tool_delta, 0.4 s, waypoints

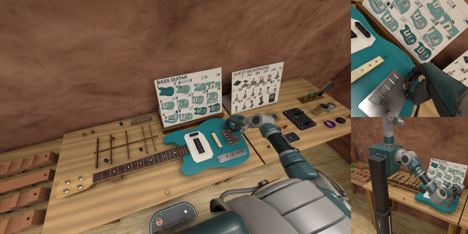R 341 697 434, 0 100 -1, -48 1 88, 22, tips 9 29 123, 24 67 125, 6 64 124, -10 43 56, -22 42 51. Base. Head -17 53. Camera 770, 0 80 60, 100 0 0

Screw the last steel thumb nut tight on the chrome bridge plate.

R499500501499501408488t506500501i499497498m501501501r500498505l501498504 B500500500 E499500
